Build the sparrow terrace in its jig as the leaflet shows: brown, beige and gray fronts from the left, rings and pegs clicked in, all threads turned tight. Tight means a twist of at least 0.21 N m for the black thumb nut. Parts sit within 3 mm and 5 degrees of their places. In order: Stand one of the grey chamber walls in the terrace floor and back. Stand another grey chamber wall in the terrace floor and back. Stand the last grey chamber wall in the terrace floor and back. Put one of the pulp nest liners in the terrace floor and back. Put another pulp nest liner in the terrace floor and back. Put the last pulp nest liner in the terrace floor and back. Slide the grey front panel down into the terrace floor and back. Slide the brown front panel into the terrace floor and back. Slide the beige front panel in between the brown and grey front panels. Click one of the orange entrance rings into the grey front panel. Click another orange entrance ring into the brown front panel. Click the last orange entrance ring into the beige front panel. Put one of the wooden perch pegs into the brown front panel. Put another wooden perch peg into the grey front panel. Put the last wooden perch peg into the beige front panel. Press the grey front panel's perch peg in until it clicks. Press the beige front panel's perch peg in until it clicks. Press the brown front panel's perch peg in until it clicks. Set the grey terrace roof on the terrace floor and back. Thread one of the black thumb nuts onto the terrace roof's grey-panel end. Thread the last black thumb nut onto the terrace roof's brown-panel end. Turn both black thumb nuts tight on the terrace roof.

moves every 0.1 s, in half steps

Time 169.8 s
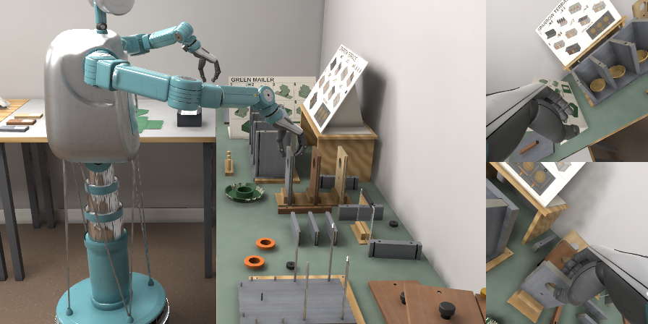C521 R542656670500600500600500505028t515526625i523568625m506569625e459593626 L465623812500600500402500480022t515472625i521435626m504435626e384594849

hold
R500502500
hold
R500500500499500501500
hold
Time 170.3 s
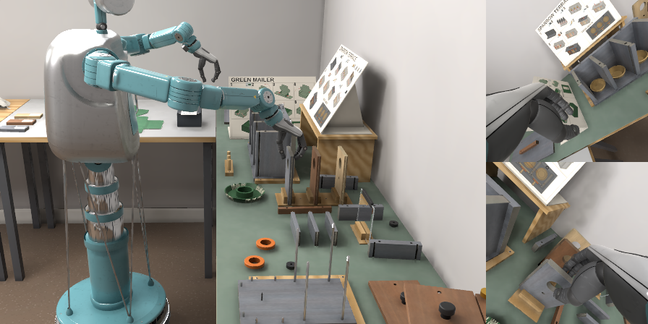C521 R542657670499600500600501505028t515526625i523568625m506569625e459594626 L465623812500600500402500480022t515472625i521435626m504435626e384594849

R500500500
hold
hold
hold
R501498499
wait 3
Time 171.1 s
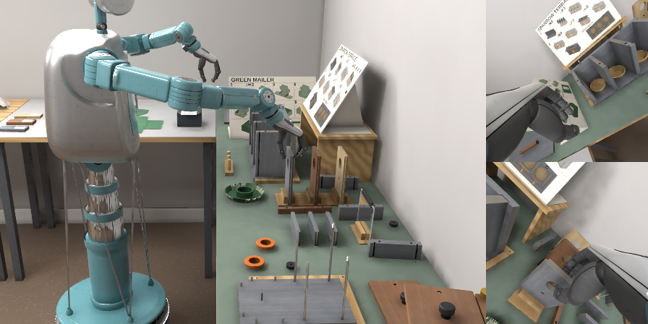C521 R542656669499600500600501505028t515526625i523568625m506569625e459594627 L465623812500600500402500480022t515472625i521435626m504435626e384594849

Rt500506500i500495500m500495500
hold
Ri500495500m500495500
Rt500505500i500495500m500495500
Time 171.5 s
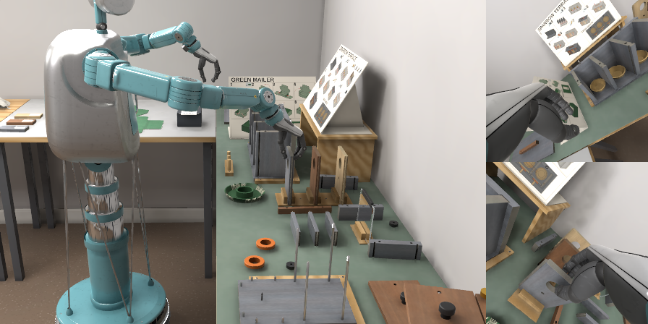C521 R542656669499600500600501505018t515531625i523564625m506564625e459594626 L465623812500600500402500480022t515472625i521435626m504435626e384594849

Rt500505500i500495500m500495500
Rt500505500i500495500m500495500
Rt500505500i500494500m500495500
Rt500500499i500499500m500498500
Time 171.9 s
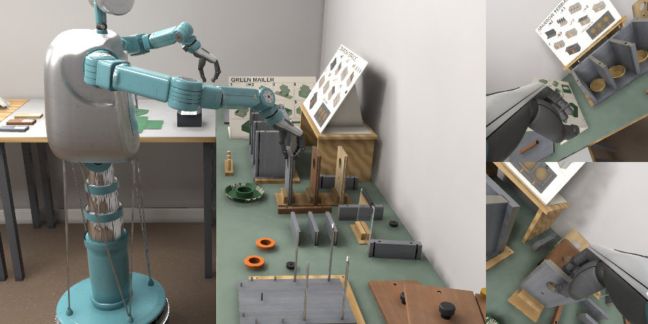C521 R542656669499600500600501505009t515534625i524558626m506559626e459594626 L465623812500600500402500480022t515472625i521435626m504435626e384594849

Rt501511496i499495498m500496498
Rt502522491i498491496m499492495
Rt503530487i498487494m499488493
Rt503528488
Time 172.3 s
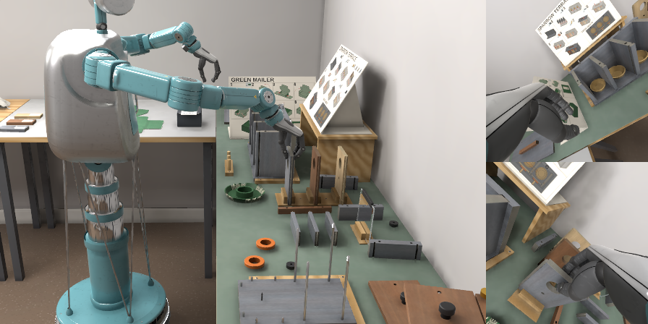C521 R542657669499600500600501505006t515537624i524558625m506558625e459594626 L465623812500600500402500480022t515472625i521435626m504435626e384594849

R500484500i498487494e501486499
R500458500i497487495e500474494
R500428500e500466492
R499406501e499460490
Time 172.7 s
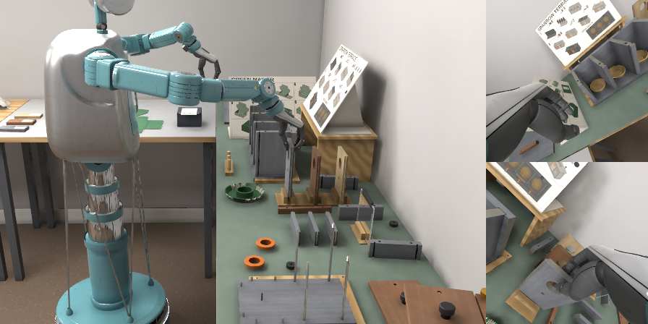C521 R542646669499600500600501505006t515537624i524558625m506558625e459590625 L465623812500600500402500480022t515472625i521435626m504435626e384594849

R494396511e499454496
R490396527e503454506
R484402547497500500500e508458520
R479412558e511458528
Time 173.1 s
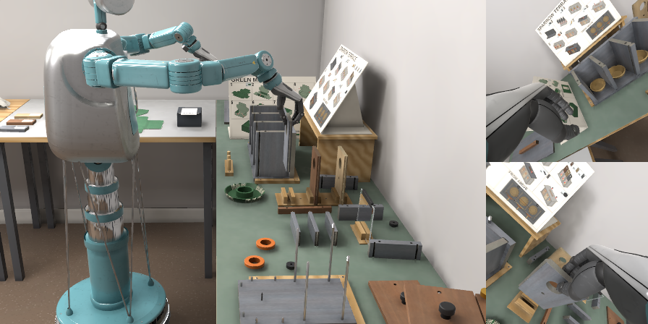C521 R540626676500600499600501505006t515537624i523558625m506558625e460581626 L465623812500600500402500480022t515472625i521435626m504435626e384594849

R477414565497500500500
R474416565497500500500
R473416566497500500500
R474418568497500500500
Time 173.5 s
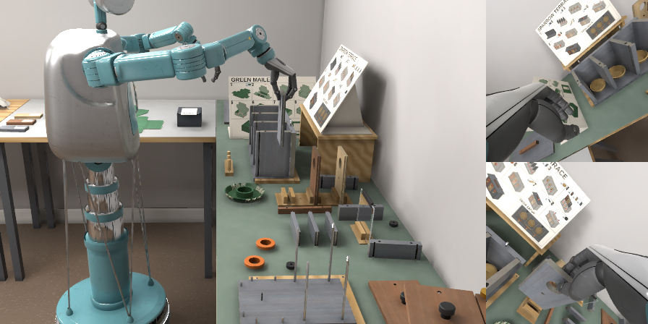C521 R535610688500600497600500505006t515537624i523558625m506558625e462572634 L465623812500600500402500480022t515472625i521435626m504435626e384593849

R473424572494500500500
R470434581e506452568
R467452589494500500500
R465474595
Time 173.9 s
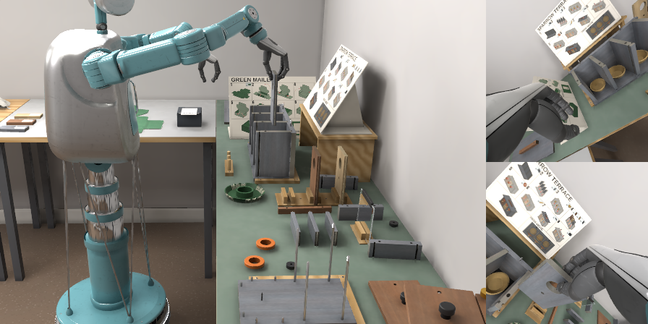C521 R528596707500600493600501505006t515537624i523558625m506558625e463563647 L465623812500600500402500480022t515472625i521435626m504435626e384594849

R462496600494500500500
R462514600
R463522596494500500500
R466524588e496504578
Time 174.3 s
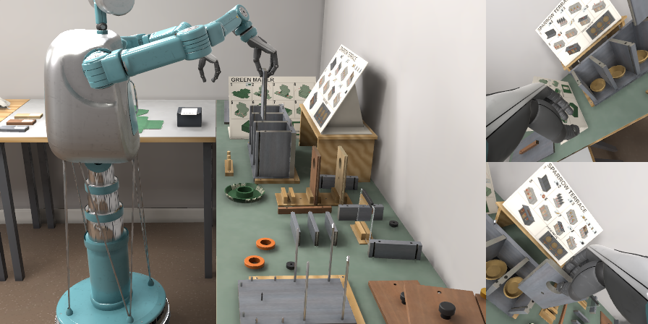C521 R520599728499599489600501504006t515537624i523558625m506558625e464563664 L465623813500600500402500480022t515472625i521435626m504435626e384594849

R474528565497500500500e493502555
R486536534
R496532510
R500516500
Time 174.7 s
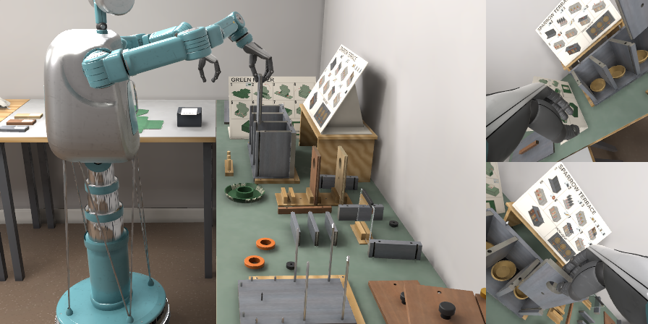C521 R518606734499599488600501504006t515537624i523558625m506558625e463565672 L466623812500600500402500480022t515472625i521435626m504435626e384594849

hold
R499498499
hold
hold
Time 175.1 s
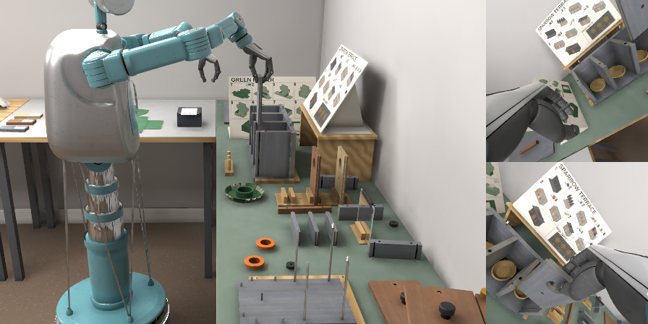C521 R517606734499599488600501505006t515537624i523558625m506558625e463565671 L465623812500600500402500480022t515472625i521435626m504435626e384594849

R494502500501500499500
R490506501500498497500
R492510500500498497500
R497510500
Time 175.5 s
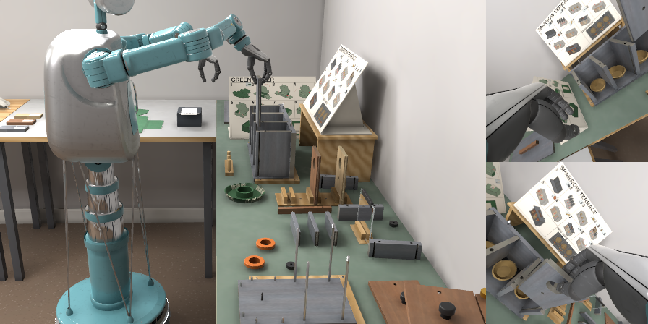C521 R516608734501599489600499505006t515537624i523558625m506558625e464566670 L465623812500600500402500480022t515472625i521435626m504435626e384594849

R497510503t503526488i497485494
R494508506
R497506506
R503502503
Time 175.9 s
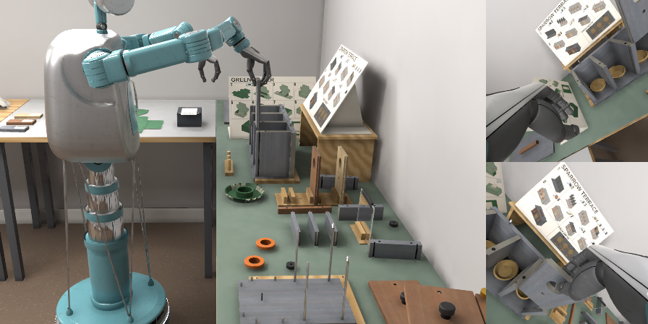C521 R516609735501599489600499505006t515537624i523558625m506558625e464566670 L465623813500600500402500480022t515472625i521435626m504435626e384594849

R506500500
R506500497503500500500
R501502490506500500500
R499502484508500500500
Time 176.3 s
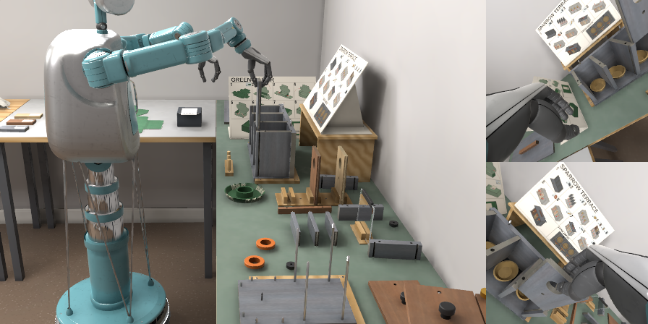C521 R516610734501600492600499505006t515537624i523558625m506558625e464567669 L465623813500600500402500480022t515472625i521435626m504435626e384594849

R496502484508500500500
R494502486507500501500
R500504489506500500500
R506506489504500501500
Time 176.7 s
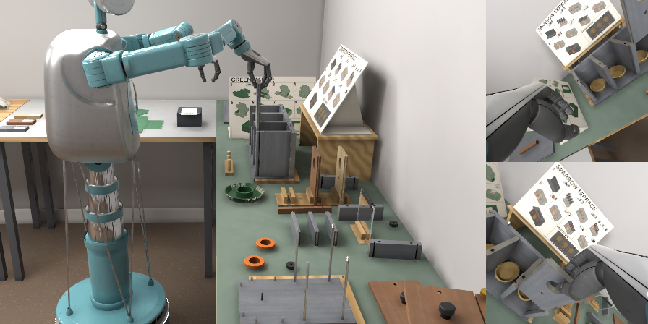C521 R516611731501600496600499505006t515537624i522558625m506558625e465568663 L465623813500600500402500480022t515472625i521435626m504435626e384594849

R503506492503500500500
R500506494503500500500
hold
hold
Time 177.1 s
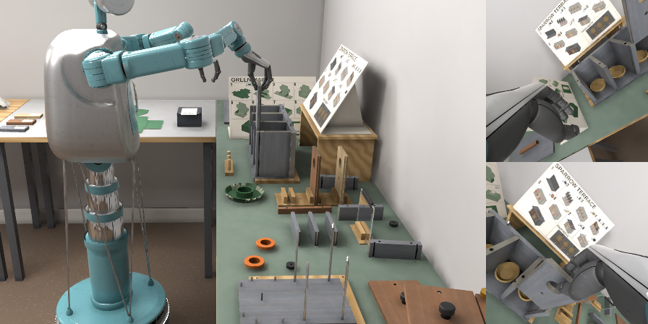C521 R516612730501600498600499505006t515537624i522558625m506558625e465569661 L465623813500600500402500480022t515472625i521435626m504435626e384594849

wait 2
R497512500500498500500t502525489
R496530499499496499500
R497550497
R500562497
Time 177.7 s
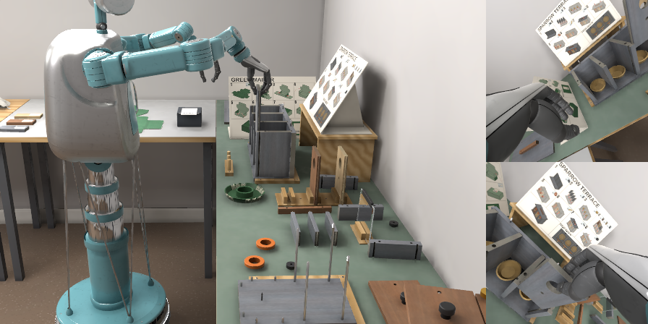C521 R516618730501600498600499507006t515537624i522558625m506558625e466572660 L465623812500600500402500480022t515472625i521435626m504435626e384594849

R501574499e504532499
R499580499e503534497
R499582499e503538500
R500584497e501542499
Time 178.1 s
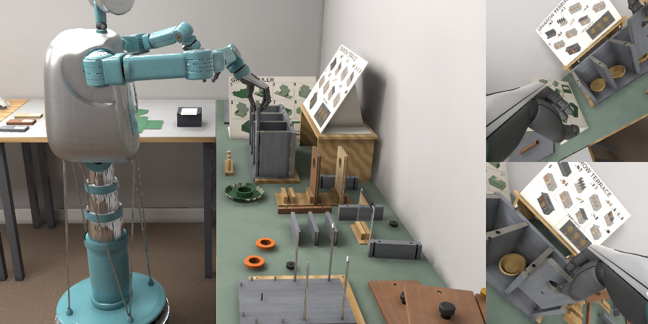C521 R516634730502600498600499507006t515537624i522558625m506558625e467580660 L465623813500600500402500480022t515472625i521435626m504435626e384594849

R501582499e500542503
R500578497e499540501
R497576497t503526488i499486494e499538504
R500562497e499532504
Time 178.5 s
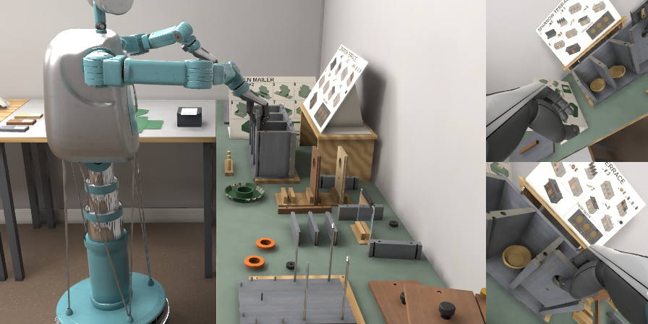C521 R516649730501600498600499507000t515546621i522553624m506552621e467588660 L465623812500600500402500480022t515472625i521435626m504435626e384594849

R501532501t503517492i499491496m500494498e499516504
R494534497i498492497m500497500
R497536497
R497534497499498504500m500497500
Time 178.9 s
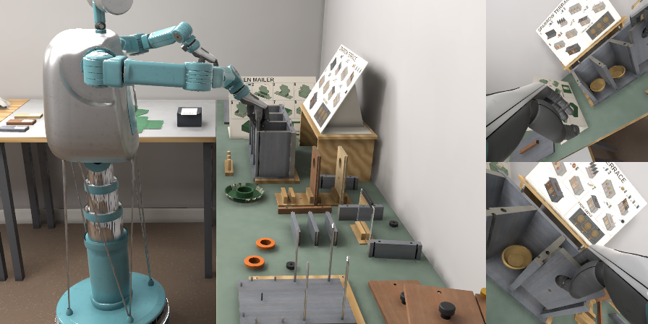C521 R516650730503600499600497507000t515546621i522551623m506549619e467589661 L465623812501600500402501480022t515472625i521435626m504435626e384593849

R496534496
Rt503518491i499492497
Rt502511495i500496499m500500502
Rt501503499i501500501m500504504
R497534497499500504500t500495501i502504502m500507505
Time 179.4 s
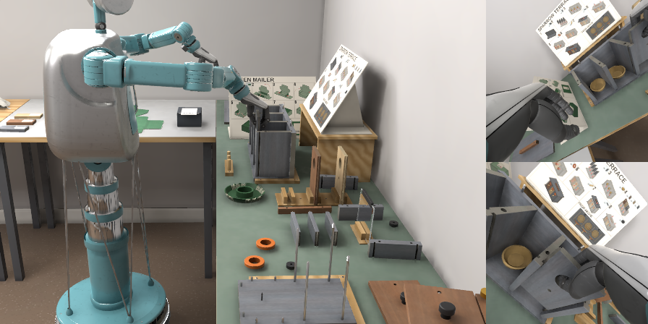C521 R517650730503600499600497508000t515544622i522551623m506549619e467589661 L465623812500600500402500480022t515472625i521435626m504435626e384594849

Rt499494501i502506502m500509505
Rt499495501
Ri502506503m500509506
Ri502506503
Rt500503499i502504502m500507505
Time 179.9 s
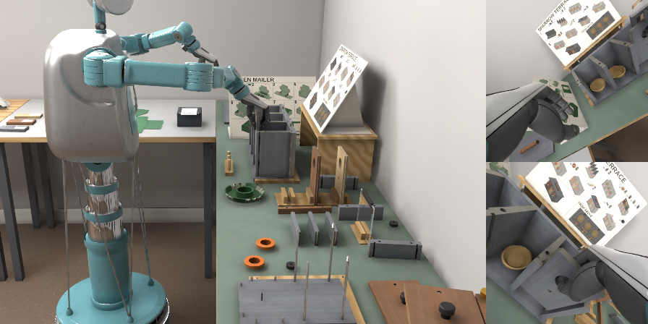C521 R517651730503600499600497507000t515538623i522550622m506549619e467589661 L465623812500600500402500480022t515472625i521435626m504435626e384594849

Rt501514495i501500501m500503504
Rt503523489i500495498m500498501
Rt502517493i500498500m500501503
Rt502514494i500499500
Rt502515494i500498500
Rt502516493i500498499m500501502
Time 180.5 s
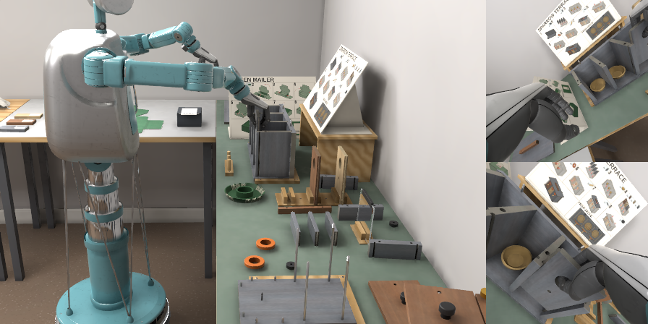C521 R517651730503600499600497507000t515543622i522549622m506548619e467589661 L465623812500600500402500480022t515472625i521435626m504435626e384594849

Rt502517493i500497499m500500502
Rt503519493i499496499
Rt503519492m500499502
Rt502513495i500499500m500502503
Rt501505498i501502501m500504504
R496528496499498504500t500497500i502506502m500508505
R499522496499494504500t500496501i502507503m500508506
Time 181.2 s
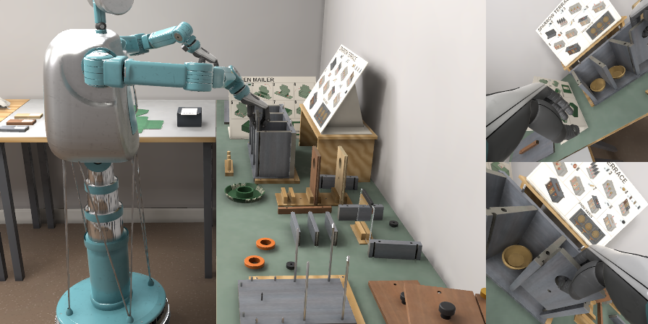C521 R517650730503600498600497508000t515542622i522550622m505549619e467589661 L465623812500600500402500480022t515472625i521435626m504435626e384594849

R501520496499492504500t500505498i501503502m500505505
R503520494500494503500t502517493i500497499m500500502
R500520494500496503500t503524489i499494497m500497500
R500520494
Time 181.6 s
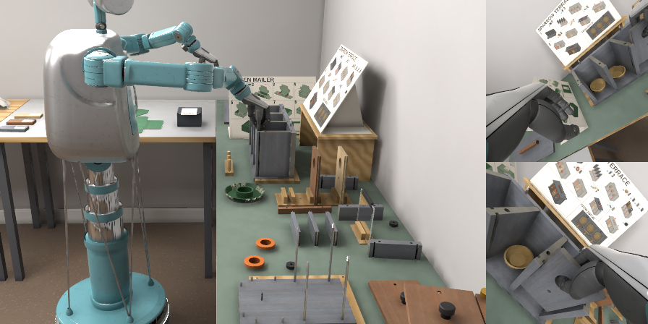C521 R517650731503600499599497512000t515543622i522550622m505548619e467589660 L465623813500600500402500480022t515472625i521435626m504435626e384594849

Ri499494498
hold
Rt503519491i500495498m500499501
Rt501511495i501499500m500502503
Rt500503498i501503501m500506504
Rt499495501i502507503m500509506
hold
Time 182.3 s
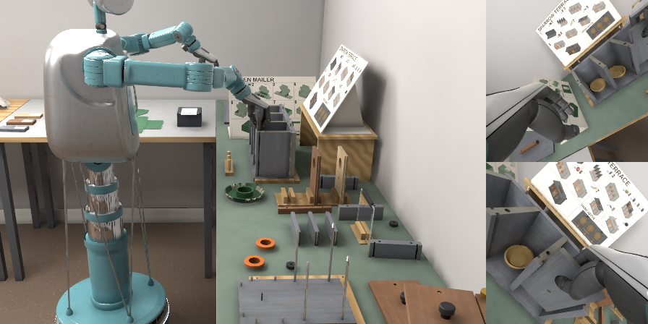C521 R517650730503600499599498513000t515541622i523550623m505548619e467589660 L465623813500600500402500480022t515472625i521435626m504435626e384594849

Ri502507503
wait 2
Rt500508497i501503501m500505504
Rt501518492i500498499m500501501
Rt502522490i499495498m500498501
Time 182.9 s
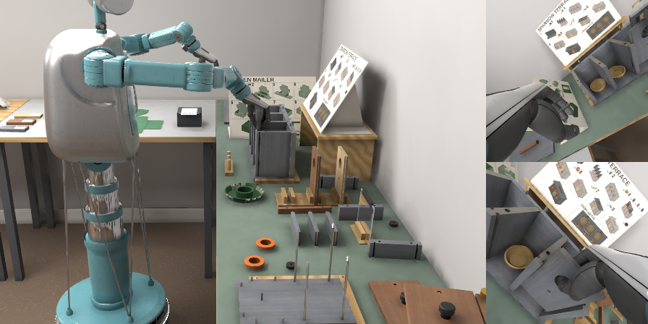C521 R517650730503600499599498513000t515542622i523550622m505548619e467589660 L465623813500600500402500480022t515472625i521435626m504435626e384594849

Rt501513495i500499500m500502503
Rt500504499i501503502m500505505
Rt499496501i502507503m500509506
Rt499496501
Rt499497500
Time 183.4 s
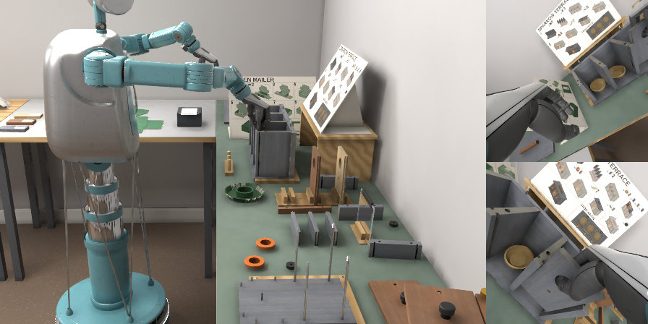C521 R517650730503600499599497513000t514540622i522550623m505548620e467589660 L465623813500600500402500480022t515472625i521435626m504435626e384594849

Rt499499500
hold
hold
R500522494499502501500t500508498i501503501m500505504
R500522494499504501500t501518493i500498499m500501502
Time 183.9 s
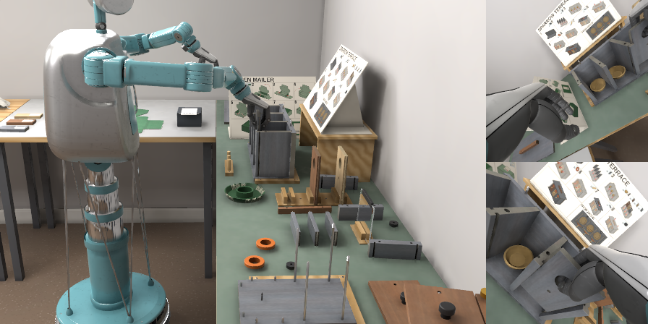C521 R517650730503600499599497512000t514540622i522550623m505548619e467589660 L465623813500600500402500480022t515472625i521435626m504435626e384594849

R503522494t501520491i499496498m500499501
R506520494500498503500t500510496i500500501m500503503
Rt499501499i501505502m500507505
Rt498496501i502507503m501509506
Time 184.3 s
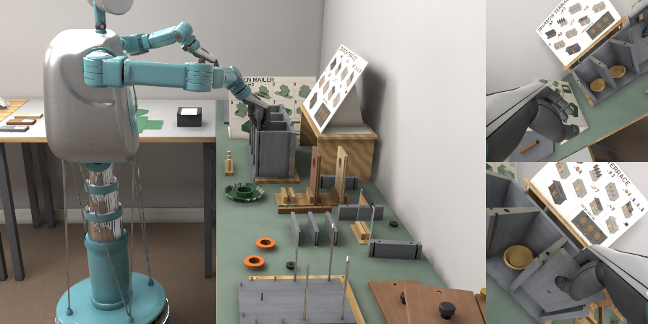C521 R517650731503600499599497513000t514541622i522549622m505547619e467589660 L465623812500600500402500480022t515472625i521435626m504435626e384594849

Ri502508503
Rm500510506
Rm500510506
Ri502507503
hold
Rm501509506
hold
Rt498500500
Ri501506503
hold
Rt498501500
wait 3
Ri501506502
hold
hold
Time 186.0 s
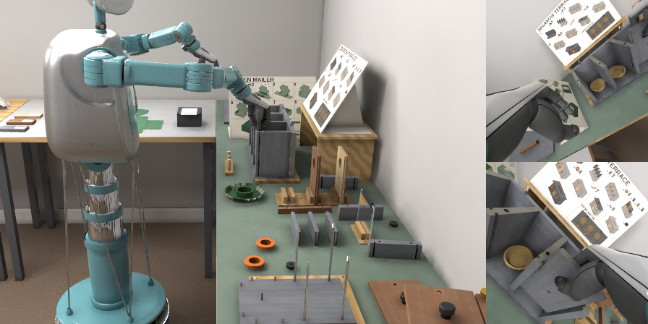C521 R518650731503600499599497513000t514539623i522549623m506547619e467589660 L465623813500600500402500480022t515472625i521435626m504435626e384594849

Rt498501500
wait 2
R501514496t499501500
R497510497t499499500i502508503m501511506
R494504497501508504500t499492501i502514503m501516506
R493500499503516506500t500486501i502517503m501520506
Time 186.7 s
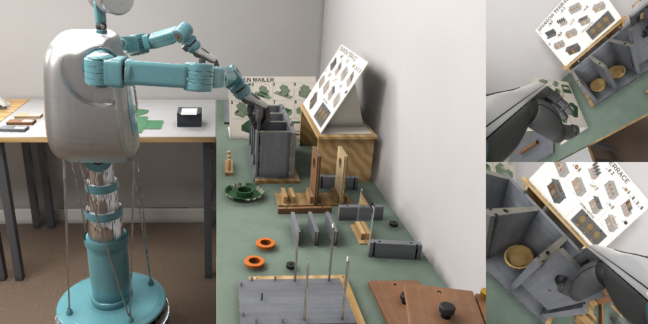C521 R516650730501600499600499509005t513535624i523556624m506554622e467589660 L465623812500600500402500480022t515472625i521435626m504435626e384594849

R497498500t500487501i502517502m500519505
R501498499501506501500t501491500i500510500m500514502
Rt501496500i500504500m500504500
hold
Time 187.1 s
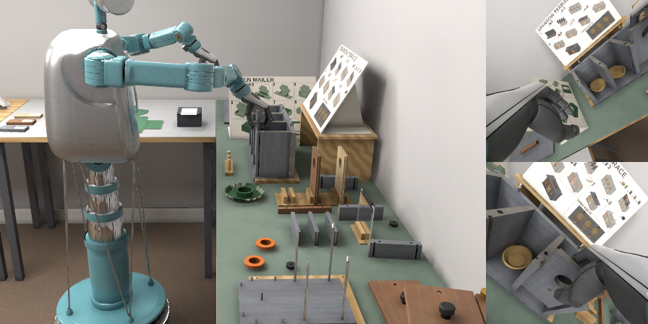C521 R516650730500600500600500505031t514524624i524570625m506571625e467589661 L465623812500600500402500480022t515472625i521435626m504435626e384594849

Rt501500500
R501494501m500499500
R500476500
R499456501
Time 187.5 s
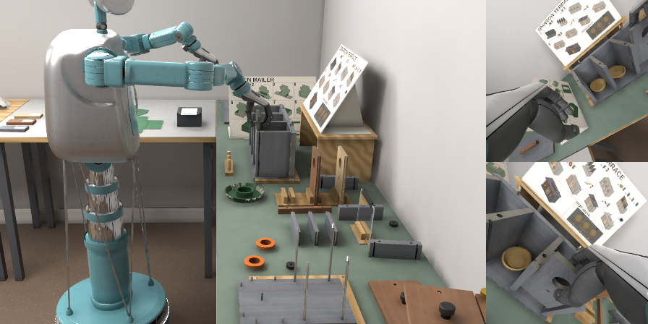C521 R516646730500600500600500505030t515524624i524570626m506570625e467588660 L465623812500600500402500480022t515472625i521435626m504435626e384594849

R499444501e500466494
R500440500e500462497
R494442497499500499500e499464493
R484446493499500496500
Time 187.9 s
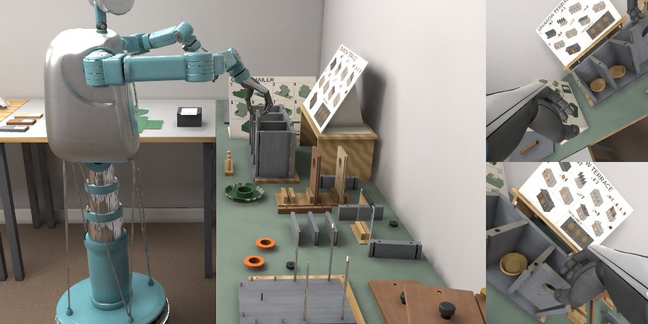C521 R515634730501600500600499505030t515524624i524570626m506570625e467581659 L465623813500600500402500480022t515472625i521435626m504435626e384593849

R456464487500500489500
R432486480501500482500
R432500480501500482500
R448502484500500486500
